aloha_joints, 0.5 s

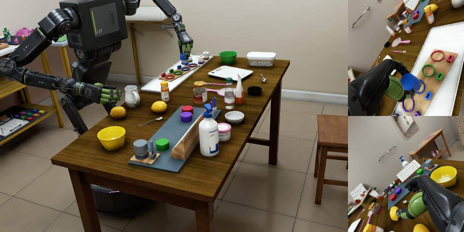R joints -35 52 -1 124 36 0 86, 374 -218 917, 40 88 -26, 91 -41 0, 66, tips 15 6 125, 21 87 125, 4 87 125, -12 88 122, -27 86 110. L joints 66 122 -111 118 131 -21 -70, 199 473 858, 0 0 -100, -92 40 0, 46, tips 16 -14 125, 25 -75 125, 7 -75 125, -10 -43 56, -22 -41 51. Torso joints 438. Base. Camera 1586 -1137 1514, -61 65 -45, 75 65 -9
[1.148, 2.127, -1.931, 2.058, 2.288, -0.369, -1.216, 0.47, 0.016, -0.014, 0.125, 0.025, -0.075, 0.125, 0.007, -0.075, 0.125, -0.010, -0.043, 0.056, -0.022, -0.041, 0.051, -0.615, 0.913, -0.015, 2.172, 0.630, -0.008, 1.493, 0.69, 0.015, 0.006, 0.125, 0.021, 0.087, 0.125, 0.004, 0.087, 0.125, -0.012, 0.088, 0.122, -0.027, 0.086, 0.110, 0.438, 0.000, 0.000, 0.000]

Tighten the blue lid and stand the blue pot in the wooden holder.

[1.169, 2.105, -1.992, 2.040, 2.289, -0.330, -1.230, 0.32, 0.018, -0.039, 0.121, 0.023, -0.064, 0.123, 0.006, -0.063, 0.122, -0.010, -0.042, 0.056, -0.021, -0.041, 0.051, -0.636, 0.912, 0.004, 2.167, 0.636, 0.002, 1.497, 0.69, 0.015, 0.006, 0.125, 0.021, 0.087, 0.125, 0.004, 0.087, 0.125, -0.012, 0.087, 0.122, -0.028, 0.089, 0.109, 0.438, 0.000, 0.000, 0.000]
